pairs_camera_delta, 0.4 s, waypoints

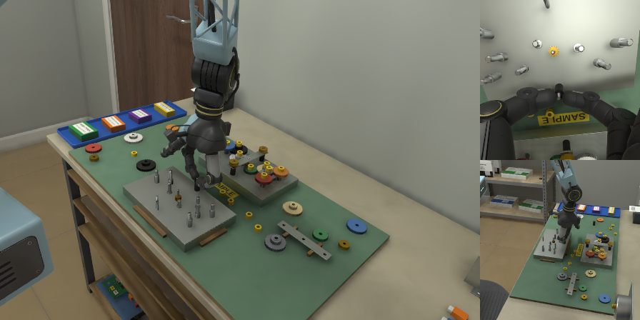R -104 51 885, -19 86 48, -56 -50 66, 7, tips 0 -17 158, 30 125 156, 0 13 160, -30 125 156. Camera 596, 10 -84 -54

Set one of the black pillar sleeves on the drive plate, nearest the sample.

position x=-25 y=-36 z=+14 rotation rx=-1.1 ry=+8.9 rz=+5.7 grip=+8 thumb thumb_x=+0 thumb_y=-4 thumb_z=+0 index index_x=+0 index_y=+0 index_z=-1 middle middle_x=+0 middle_y=+5 middle_z=+0 ring ring_x=+0 ring_y=+0 ring_z=-1
